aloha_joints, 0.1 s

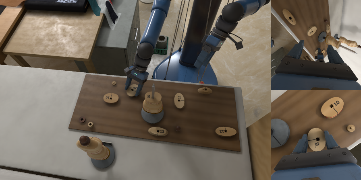R joints 1 8 74 -12 -48 -159, 597 -261 27, 55 -17 -82, -29 -96 0, 55. L joints -26 -8 121 -2 -74 -89, 475 29 204, 59 -25 -77, 69 -34 64, 79. Torso joints 803. Base. Camera 1021 -45 891, -44 -20 -88, -31 95 -6
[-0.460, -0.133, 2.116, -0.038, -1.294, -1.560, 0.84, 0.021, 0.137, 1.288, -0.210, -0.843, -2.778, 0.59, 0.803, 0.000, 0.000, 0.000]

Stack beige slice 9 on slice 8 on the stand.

[-0.460, -0.133, 2.117, -0.038, -1.294, -1.560, 0.84, 0.022, 0.133, 1.309, -0.206, -0.859, -2.784, 0.48, 0.803, 0.000, 0.000, 0.000]
